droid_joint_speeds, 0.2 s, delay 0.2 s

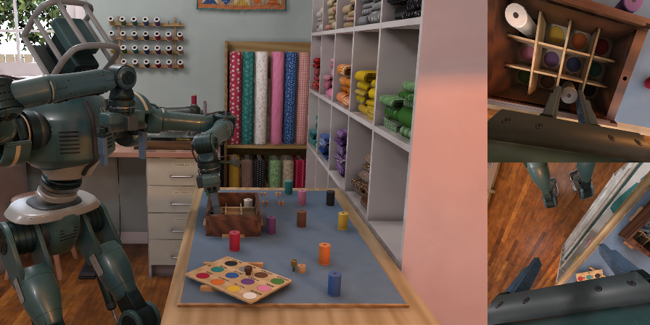R joints 114 24 -86 108 -64 96 -93, 350 -39 267, 0 0 -100, 0 100 0, 110. L joints 77 64 -84 125 -108 90 103, 391 270 64, 13 11 -99, 67 -74 0, 29. Torso joints 319. Base. Camera 1464 -849 560, -64 74 -22, 75 66 1

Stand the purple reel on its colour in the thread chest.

[0.00, 0.00, 0.00, 0.00, 0.00, 0.00, 0.00, 0.00, 0.00, 0.00, 0.00, 0.00, 0.00, 0.00, 0.00, 0.60, 0.000, 0.000, 0.000, 0.00]
